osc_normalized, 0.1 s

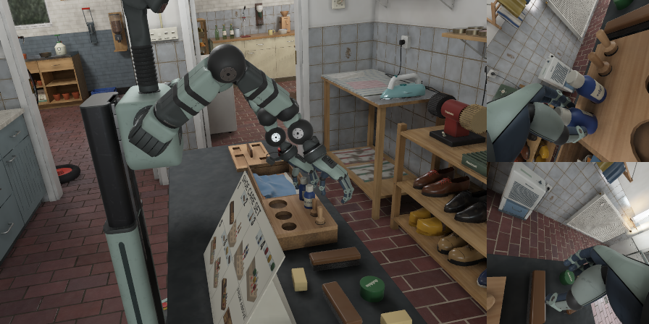R 558 -308 199, -1 0 -100, 77 -64 -1, 54, tips 13 6 104, 18 73 106, 3 73 106, -11 73 102. L 529 -72 110, 1 1 -100, -90 43 0, 31, tips 13 -14 105, 18 -58 105, 3 -59 106, -11 -52 102. Base. Camera 251 -1259 728, 6 92 -39, 99 -10 -8

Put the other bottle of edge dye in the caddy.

[0.000, 0.000, 0.000, 0.000, 0.000, 0.000, -0.35, 0.000, 0.000, 0.000, 0.000, 0.000, 0.000, 0.000, 0.000, 0.000, 0.000, 0.000, 0.000, 0.000, 0.000, 0.000, 0.000, 0.000, 0.000, 0.18, 0.000, 0.000, 0.000, 0.001, -0.009, 0.001, -0.001, -0.009, 0.001, 0.000, -0.011, 0.000, 0.000, 0.000, 0.000]
